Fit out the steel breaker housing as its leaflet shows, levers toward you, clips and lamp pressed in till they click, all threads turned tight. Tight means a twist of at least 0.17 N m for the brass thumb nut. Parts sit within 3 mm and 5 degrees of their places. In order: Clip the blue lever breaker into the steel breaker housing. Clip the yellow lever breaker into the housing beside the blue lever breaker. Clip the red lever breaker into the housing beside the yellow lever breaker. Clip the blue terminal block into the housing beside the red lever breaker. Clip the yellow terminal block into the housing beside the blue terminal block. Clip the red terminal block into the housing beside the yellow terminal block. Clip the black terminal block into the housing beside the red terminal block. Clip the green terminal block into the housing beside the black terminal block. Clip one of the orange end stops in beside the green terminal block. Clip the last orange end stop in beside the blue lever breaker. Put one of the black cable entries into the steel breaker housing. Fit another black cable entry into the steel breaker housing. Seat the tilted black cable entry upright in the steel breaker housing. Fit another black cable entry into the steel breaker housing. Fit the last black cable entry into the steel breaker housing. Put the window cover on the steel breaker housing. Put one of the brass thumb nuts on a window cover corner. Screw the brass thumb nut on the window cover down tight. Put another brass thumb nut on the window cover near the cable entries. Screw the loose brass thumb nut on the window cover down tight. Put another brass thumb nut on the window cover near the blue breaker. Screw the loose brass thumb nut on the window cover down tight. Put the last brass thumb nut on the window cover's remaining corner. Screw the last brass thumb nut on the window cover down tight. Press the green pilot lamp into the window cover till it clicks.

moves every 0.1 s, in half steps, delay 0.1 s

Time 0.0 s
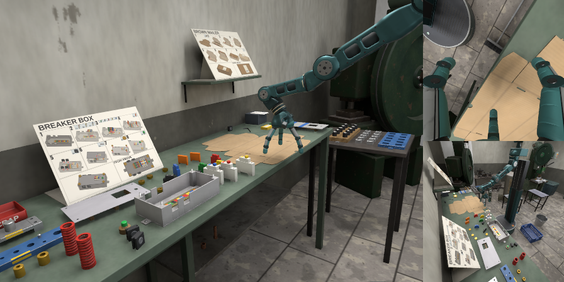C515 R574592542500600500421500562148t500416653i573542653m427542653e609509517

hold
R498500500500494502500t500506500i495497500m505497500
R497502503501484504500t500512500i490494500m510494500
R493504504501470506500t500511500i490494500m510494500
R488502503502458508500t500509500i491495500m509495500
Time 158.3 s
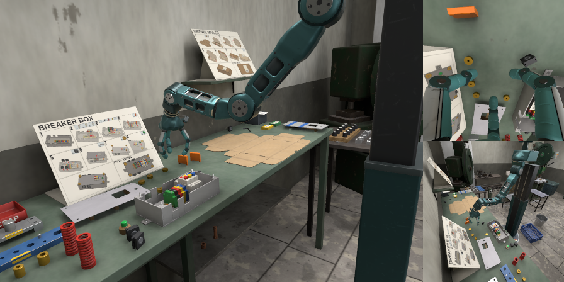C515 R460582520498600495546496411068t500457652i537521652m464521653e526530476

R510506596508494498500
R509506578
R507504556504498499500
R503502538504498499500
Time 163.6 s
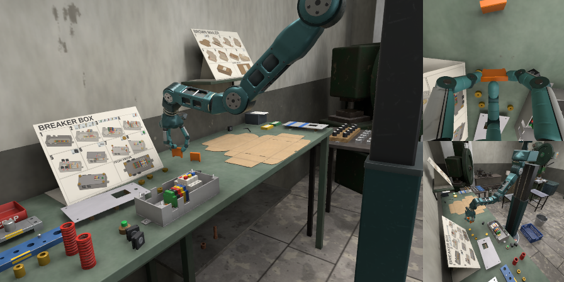C515 R458582518503600499547497412031t500468652i530517652m505497637e523530472

R490486374498506498500i458478475
R492480373498508498500i458478475
R494476373498506500500i458478475
R498476374500506502500i458478475
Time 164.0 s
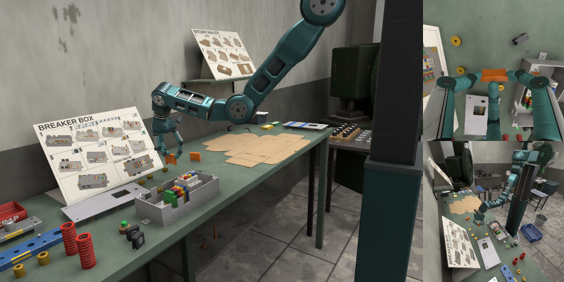C515 R456579491504600498543497410031t500468652i530517652m505497637e524534459

R506480373500506502500i458479475
R510486374500506502500i458479475
R514490383501506504500i458479475
R514494393501506504500i458479475
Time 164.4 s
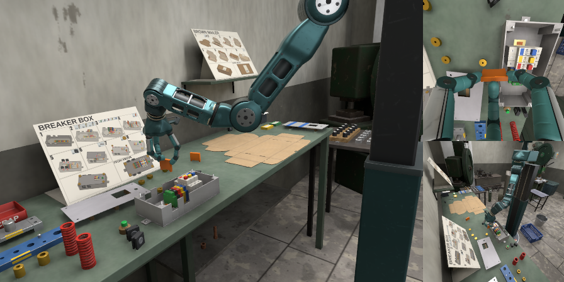C515 R457575464502600499539499408031t500468652i530517652m505497637e527537446

R511494408500504502500i458479475
R508496425500502500500i458479475
R504498446i458479475
R503500465i458479475
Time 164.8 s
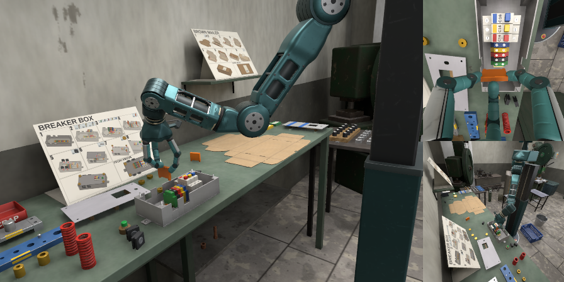C515 R459574446500600500536500407031t500468652i530517652m505497637e528538439

R501498484i458479475
Ri458479475
R500500500i458479475
Ri458479475
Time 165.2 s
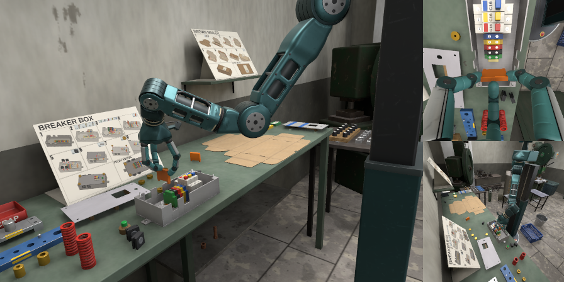C515 R460574443500600500536500407031t500468652i530517652m505497637e527537438

Ri458479475
Ri458479475
Ri458480475
Ri458480475
Ri458480475
Ri458480475
R500502500i457480475
R500514500504502499500i457480475
R500528500507502497500i457480475
R500542502509502496500i457480475
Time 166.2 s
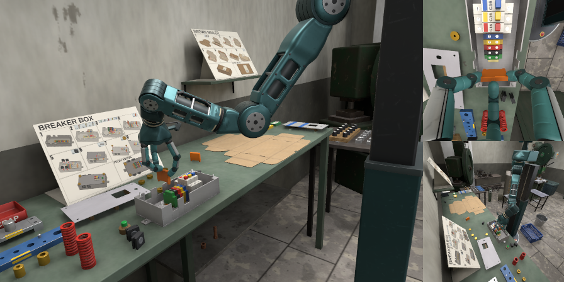C515 R460576443501600502536501407031t500468652i530517652m505497637e527537437

R498550502507502497500i457480475
R500554502i457480475
R500548502502502500500i457480475
R503540504i457480475
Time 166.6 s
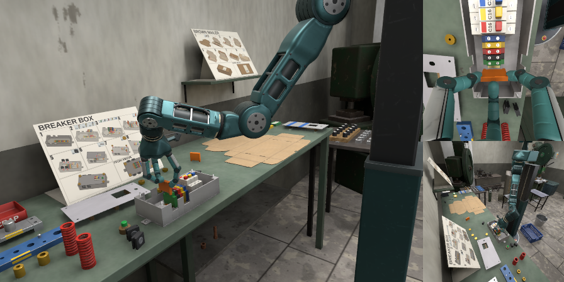C515 R460586443503600506535504406031t500468652i530517652m505497637e528538437

R503530506i457480475
R505524503i457480475
R503520504i457480475
R500516502i457481475
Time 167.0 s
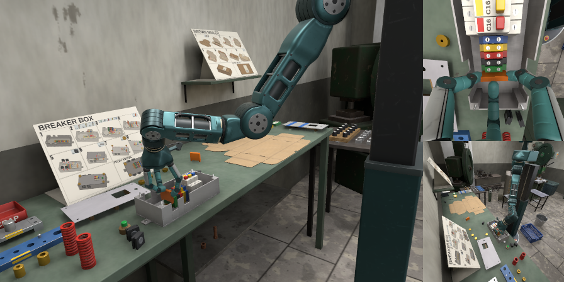C515 R460593444503600506534505406031t500468652i530517652m505497637e529538437

R500516502i457481475
R500514500i457481475
R500512500i457481475
R502512500i457481475
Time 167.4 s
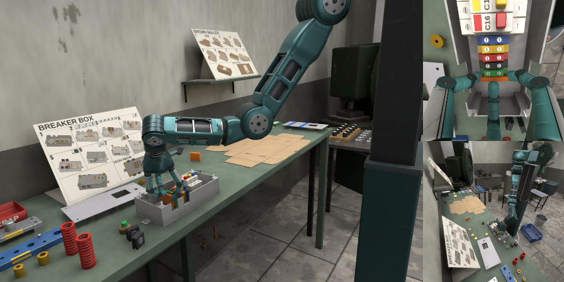C515 R460596444503600506534505406031t500468652i530517652m505497637e529538437

R502512502i457481475
R502512502i457481475
Rt501532485i457481475
Ri457481475m499501501
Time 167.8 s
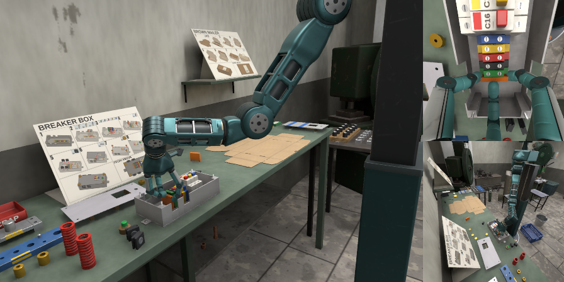C515 R460596444503600507534505406032t500469652i530517652m505497636e529538437

Ri457481475
Ri457481475
Ri457481475
Ri457481475m500501501
R502514500i457481475m500501501
R504518499i457481475m500501501
R504520501i457481475m500501501
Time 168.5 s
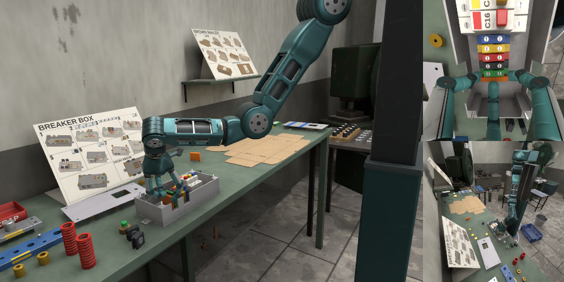C515 R460596444503600507534505406032t500468652i530517651m506497636e529538437

R504522499i457481475m499502501
R504526499i457481475m499502501
R506528499
hold
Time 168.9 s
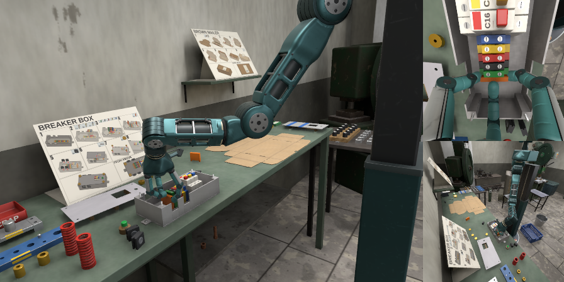C515 R460597444502600507534506406032t500468652i530517651m506497635e528538437

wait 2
R504518499
R504508499
R502502500
R502498500t500525490i468482485
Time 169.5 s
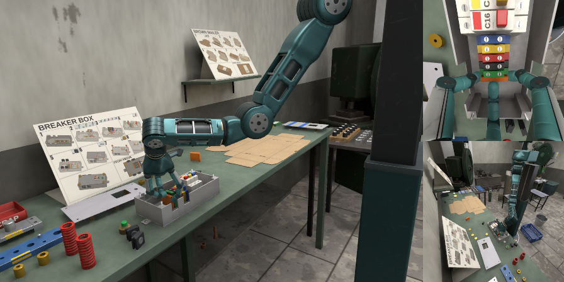C515 R460596444503600507535505406031t500468652i530517651m505497636e529538437

R502496500t500509497i488493497m501500500
Rt500499500i499500500m500500499
Rt500499500i501500500m499500500
Rt500499499i501501499m498501500
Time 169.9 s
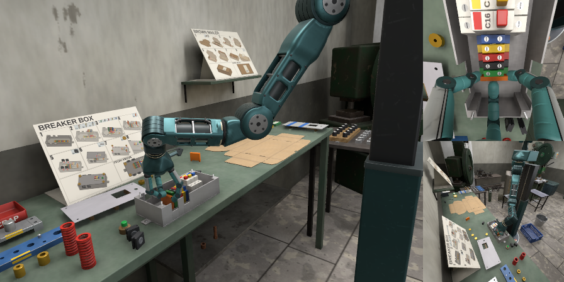C515 R460596444503600506535505406034t500465652i531518652m505497636e529538437

Rt500499500m497502501
Rt500495500i504503500m488507507
Rt500493500i506504500m476514512
Rt500492500m471517513
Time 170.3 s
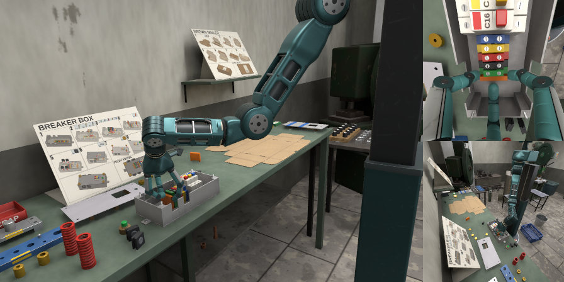C515 R460596444503600506534505406041t500461652i535520652m494503642e529538437

Rt500497500i502501500m475514509
R498496500t500501500i499499500m484509505
R498482500t500504501i497498501m491505503
R498462502i496498501
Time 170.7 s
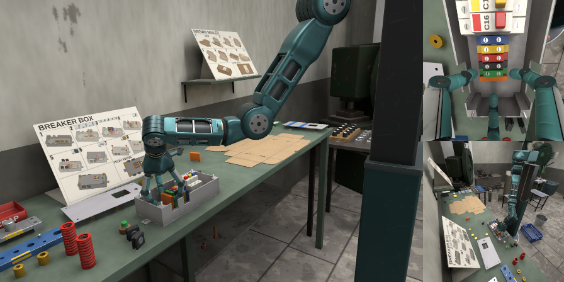C515 R460594444503600506534505406062t500459652i536521652m469518652e529538437

R498450511496508503500t500502500
R496446523493520505500t500497500i502501500m495503500
R492456542488536511500
R489472557485550515500t500497500
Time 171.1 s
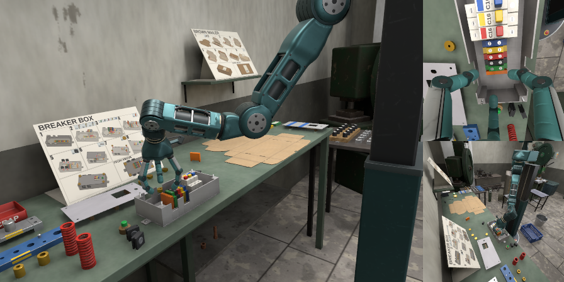C515 R459584449499600501521501402066t500459653i536521653m465520652e528538440

R488486565483556518500
R489490567483558518500
R489494569483560518500
R489498569483560518500
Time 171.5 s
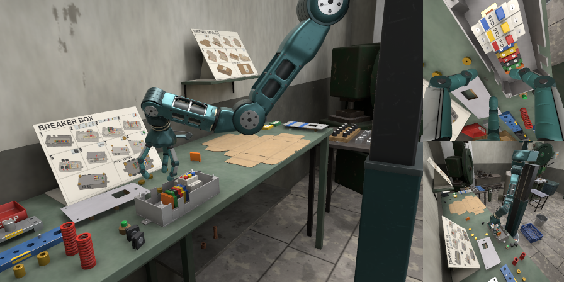C515 R456582462484598492479489403068t500457653i537521653m463521652e526537448

R489500571485560517500
R489500571487562517500
R489500571487562517500
R489502571487560515500
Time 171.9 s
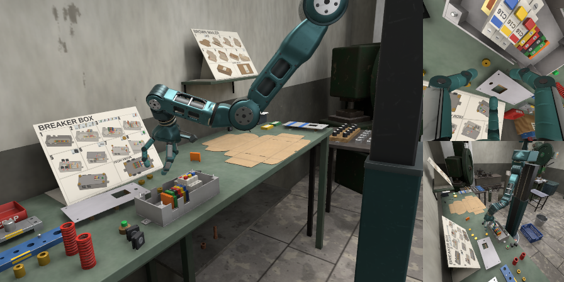C515 R453581477468594492442474423068t500457653i537521653m463521652e525536456

R489502569487560515500
R491500567487562515500
R492500565487562515500
R490500565488562512500
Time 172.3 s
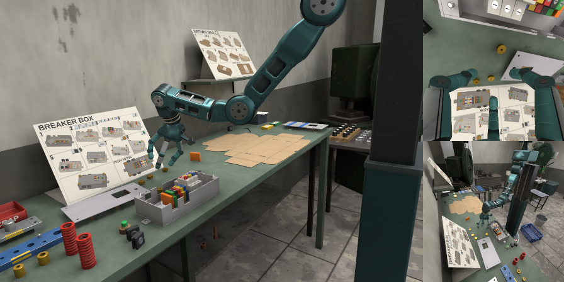C515 R451582492456590500418460458069t500457653i537521653m463521652e524533464

R492500563488564511500
R493498560486564511500
R495496556486564511500
R496494554485564509500
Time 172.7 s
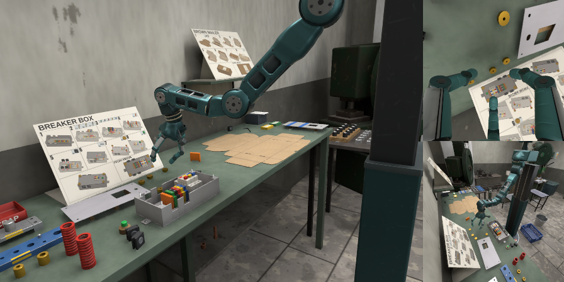C515 R449581505452587513413451503069t500457653i537521653m463521652e521529471

R500494551485564507500
R502490551485564507500
R506488550485564505500
R507484548484562503500
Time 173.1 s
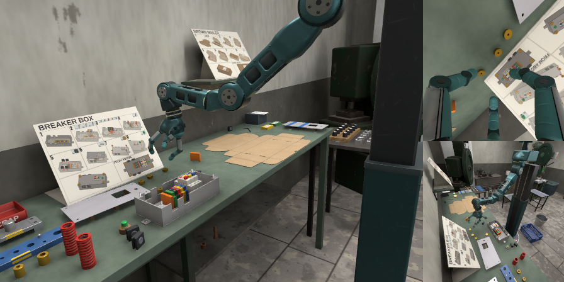C515 R450579516457587525427450547069t500457653i537521653m463521652e519524478

R511480545484564503500
R515476544484564503500
R519474543482564501500
R520470543482562501500
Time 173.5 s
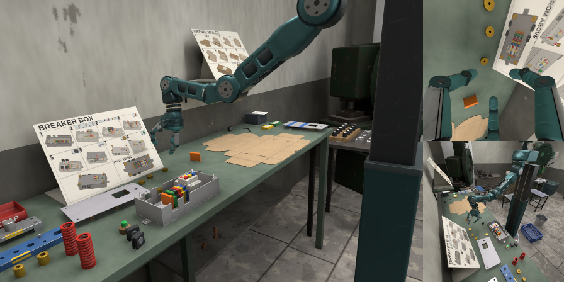C515 R453575525469590531458457580069t500457653i537521653m463521652e518518485

R524466542482562501500
R528462539480562500500
R530458539480562500500
R532456539480562500500
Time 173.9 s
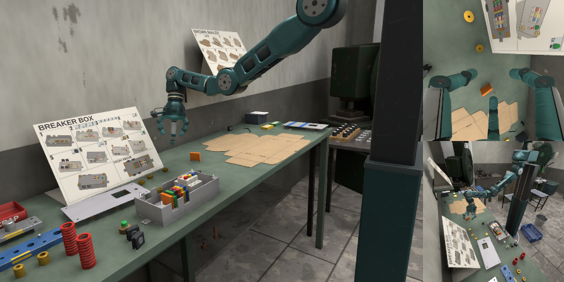C515 R459567534483594529499470595069t500457653i537521653m463521652e520513493

R532452541480562500500
R534452538477562498500
R536452538477562498500
R538452538480562500500
